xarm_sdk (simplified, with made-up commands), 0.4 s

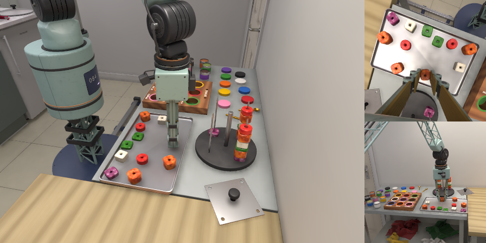R 643 -430 894, 0 0 -100, -20 98 0, 33. Camera 768 -981 1365, -14 79 -59, 98 18 1
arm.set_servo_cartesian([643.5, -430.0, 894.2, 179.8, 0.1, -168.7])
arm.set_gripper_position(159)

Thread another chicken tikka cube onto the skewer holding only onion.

arm.set_servo_cartesian([644.8, -429.6, 905.2, 179.8, 0.1, -169.7])
arm.set_gripper_position(136)
